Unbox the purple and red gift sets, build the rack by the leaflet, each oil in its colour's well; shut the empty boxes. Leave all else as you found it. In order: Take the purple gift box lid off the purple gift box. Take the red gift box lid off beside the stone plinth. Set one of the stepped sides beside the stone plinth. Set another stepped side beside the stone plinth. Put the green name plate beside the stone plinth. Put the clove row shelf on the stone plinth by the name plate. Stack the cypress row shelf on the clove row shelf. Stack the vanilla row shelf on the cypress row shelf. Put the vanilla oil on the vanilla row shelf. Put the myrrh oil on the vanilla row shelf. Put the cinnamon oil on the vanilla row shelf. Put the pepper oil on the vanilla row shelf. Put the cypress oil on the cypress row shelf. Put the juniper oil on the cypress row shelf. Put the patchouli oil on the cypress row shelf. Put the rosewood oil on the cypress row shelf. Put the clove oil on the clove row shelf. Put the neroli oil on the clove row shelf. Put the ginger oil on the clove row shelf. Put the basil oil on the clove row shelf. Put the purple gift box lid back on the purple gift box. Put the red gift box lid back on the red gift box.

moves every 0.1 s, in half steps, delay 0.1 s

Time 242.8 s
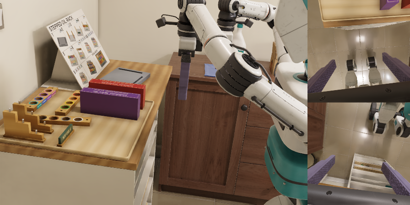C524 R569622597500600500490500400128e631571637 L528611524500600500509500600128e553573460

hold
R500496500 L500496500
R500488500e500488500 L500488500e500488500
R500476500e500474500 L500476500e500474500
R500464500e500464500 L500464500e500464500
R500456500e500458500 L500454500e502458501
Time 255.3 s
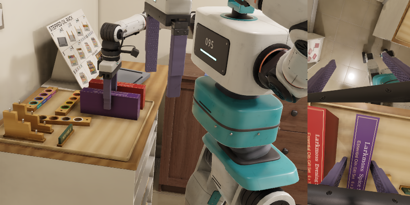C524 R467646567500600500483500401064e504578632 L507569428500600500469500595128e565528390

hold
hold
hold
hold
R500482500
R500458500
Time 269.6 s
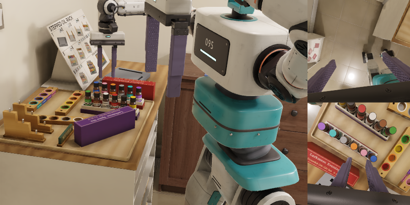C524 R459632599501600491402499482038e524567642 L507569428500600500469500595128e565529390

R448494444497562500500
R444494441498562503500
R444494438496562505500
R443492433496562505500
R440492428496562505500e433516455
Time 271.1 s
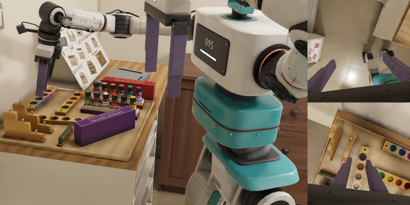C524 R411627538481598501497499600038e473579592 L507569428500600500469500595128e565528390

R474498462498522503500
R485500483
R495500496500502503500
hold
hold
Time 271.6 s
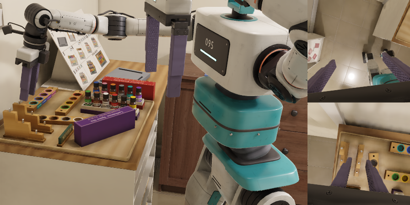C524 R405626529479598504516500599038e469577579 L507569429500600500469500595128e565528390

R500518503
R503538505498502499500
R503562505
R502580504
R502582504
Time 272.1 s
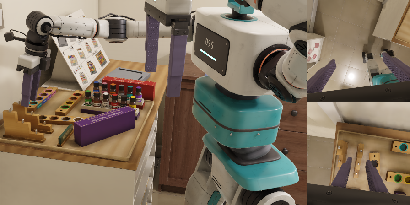C524 R405634529479598503517500599038e470581581 L507569428500600500469500595128e565528390

R500570503
R500552500
R501536498
R500518500
hold
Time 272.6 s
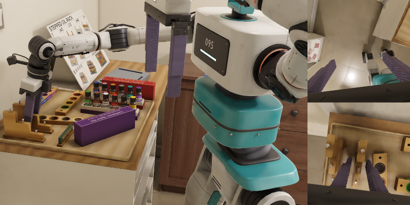C524 R405651530479598503517500599038e472588581 L507569428500600500469500595128e565528390

hold
R500498500500500500462
hold
hold
hold
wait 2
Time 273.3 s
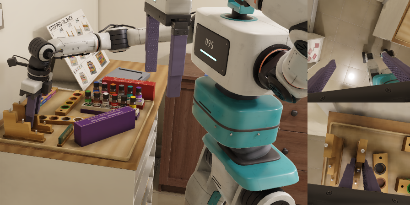C524 R405651530479598503517500599014e472589581 L507569428500600500469500595128e565528390

hold
hold
R500488500
R501474506
R506460522
R512454540500502500500
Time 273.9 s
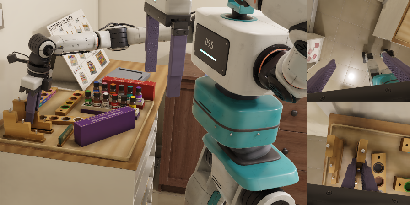C524 R405648531479598503517500599013e471587582 L507569428500600500469500595128e565528390

R519456566
R527466589498504499500
R532472599
R532472599501504498500
R535472598
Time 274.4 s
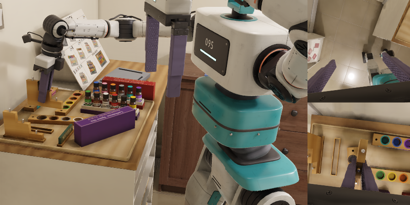C524 R412637552479598503519501598013e477584601 L507569429500600500469500595128e565529390

R536472597501504498500
R536472597
R536470597500504497500
R538470598
R539474596501504498500
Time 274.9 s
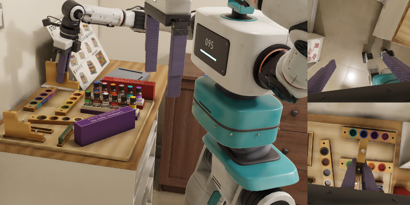C524 R421629580480598504523501597013e491579621 L507569428500600500469500595128e565529390

R542482596
R542488596500504500500
R543496597
R545504599501504498500
R544512596501504498500
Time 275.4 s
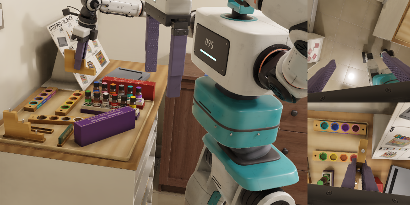C524 R433626607480598505526500597013e510573636 L507569428500600500469500595128e565529390

R546518594500504500500
R548520594500504500500
R550518592500504500500e572472516
R550520592e565480511
R550520592500504500500
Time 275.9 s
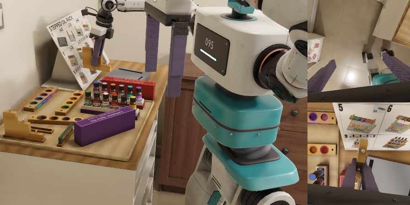C524 R445631633480598505529501596013e531564643 L507569428500600500469500595128e565528390

R552520592501504498500
R555520592501504498500
R557520590
R557520590500504500500
R555520589
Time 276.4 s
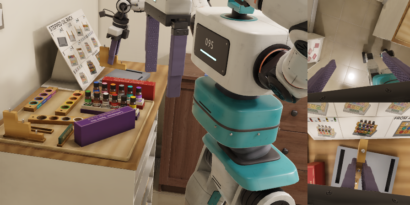C524 R460637658481598506532501595013e546559644 L507569428500600500469500595128e565528390

R556518587503504500500e531504499
R555520582503504500500
R552522574500504500500
R536524554
R521522529
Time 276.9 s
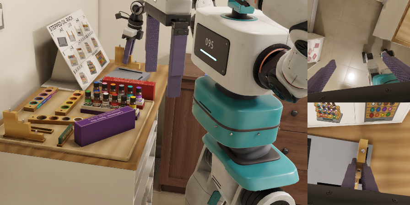C524 R475643681481598507535501594013e553559644 L507569429500600500469500595128e565528390

R509514512
hold
hold
hold
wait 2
R500504500502500504500
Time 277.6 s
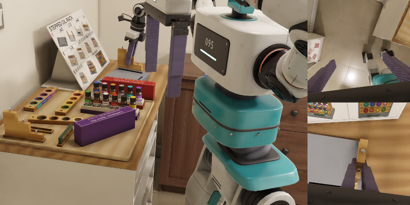C524 R476645683481598507535500594013e553560644 L507569428500600500469500595128e565528390

R500508500504502508500
R503508500504502511500
R501508498
R501510498
R501508498
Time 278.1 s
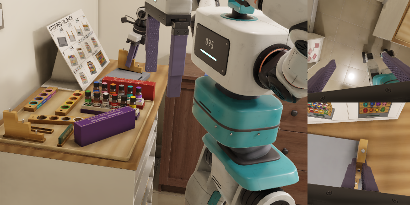C524 R477647683475596509536500593013e557559643 L507569428500600500469500595128e565528390

R504506498
R504504498498500496500
R501506498496500492500
R497508500496500492500
R497508500498500496500
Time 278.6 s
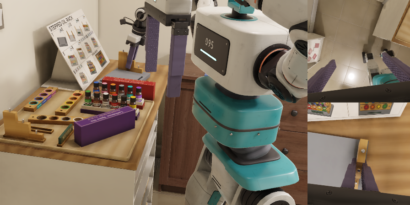C524 R477649683479597508536500593013e555560644 L507569429500600500469500595128e565528390

R499508502500500497500
R500508500
hold
R500504500
hold
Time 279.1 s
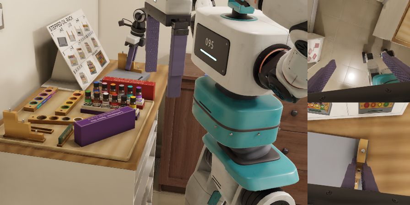C524 R477651683481598508536500593013e552560644 L507569428500600500469500595128e565528390

hold
R500500500500500500500
hold
hold
hold
R500502500500500500515
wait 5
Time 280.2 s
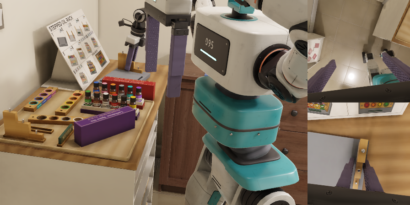C524 R477651683481598508536500593028e553560644 L507569428500600500469500595128e565528390

hold
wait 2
Re506518502
Re510532503
Re512534501
Re509536502
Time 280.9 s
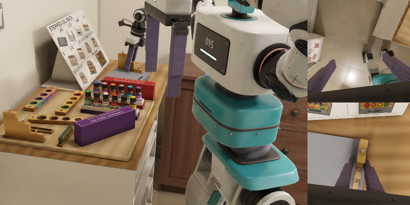C524 R477651683481598507536500593028e554564644 L507569429500600500469500595128e565528390

Re509538502
Re504538501
Re507538498
Re504542498
Re502538497
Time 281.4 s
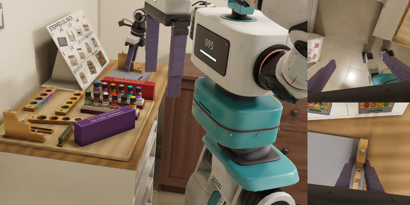C524 R477651683480598508536500593028e556574644 L507569428500600500469500595128e565529390

hold
hold
hold
hold
R498482499
R500460500
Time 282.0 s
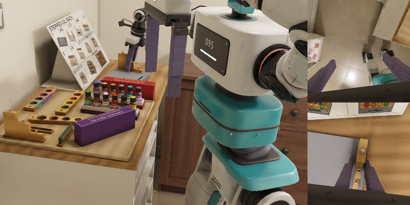C524 R477651683481598508536500593028e557578644 L507569428500600500469500595128e565528390

R500436500e499492502
R498416496498500499510e497492500
R491410483e494490501
R483418464500498500500
R471448437
